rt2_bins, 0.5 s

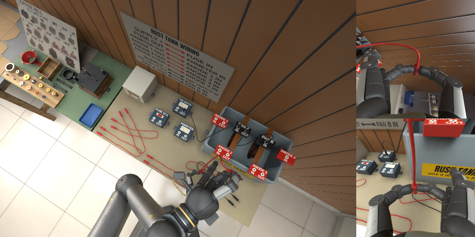R 562 81 925, 87 17 -46, 21 -98 3, 5, tips 0 -14 128, 23 78 145, 0 9 130, -23 78 145. L 567 45 1404, 93 -34 -13, 4 -24 97, 6, tips 0 14 127, 23 -88 141, 0 -10 132, -23 -78 145. Base. Camera 487 158 1969, 23 14 -96, 51 -86 -1

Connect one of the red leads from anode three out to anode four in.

0 97 127 179 129 126 174 255 128 128 128 128 128 128 128 128 128 128 128 128 128 128 151 173 121 121 255 128 128 128 128 128 128 128 128 128 128 128 128 128 128 128
